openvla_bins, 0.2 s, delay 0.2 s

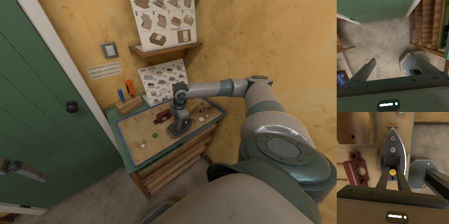R 57 88 710, 0 71 70, 43 63 -65, 28. L -534 278 399, 0 71 70, 83 -39 40, 128. Base. Head -34 44. Camera 621, 0 -71 -70

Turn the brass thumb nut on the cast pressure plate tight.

126 127 128 128 66 68 55 128 128 128 128 128 128 255 128 128 128 128 128
